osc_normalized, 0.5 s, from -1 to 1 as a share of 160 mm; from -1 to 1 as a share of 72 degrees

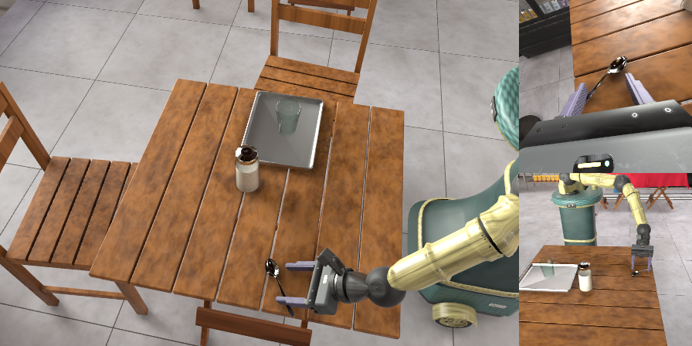R 600 467 16, 83 -8 -55, -9 -100 1, 69. Camera 585 839 944, 12 -57 -81, -98 -20 0

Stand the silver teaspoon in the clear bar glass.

[-0.202, -0.098, 0.002, 0.001, 0.000, 0.002, 0.52]
